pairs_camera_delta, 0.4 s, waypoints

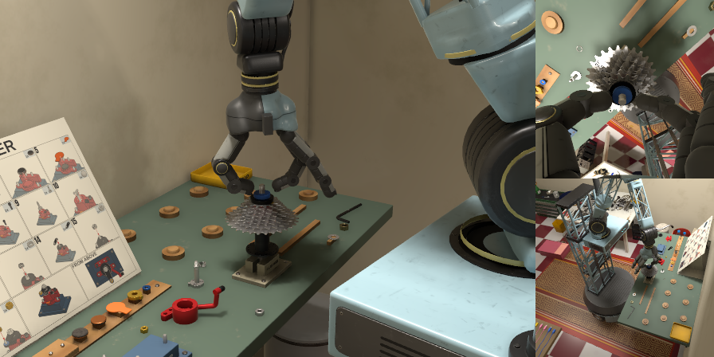R -7 19 1223, 3 92 39, 98 -10 16, 30, tips 0 -29 158, 30 108 170, 0 24 161, -30 107 170. Camera 618, 0 -93 -36

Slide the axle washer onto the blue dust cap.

position x=+10 y=-25 z=-4 grip=-6 thumb thumb_x=+0 thumb_y=+3 thumb_z=-1 index index_x=+0 index_y=+17 index_z=-13 middle middle_x=+0 middle_y=-3 middle_z=-1 ring ring_x=+0 ring_y=+17 ring_z=-12
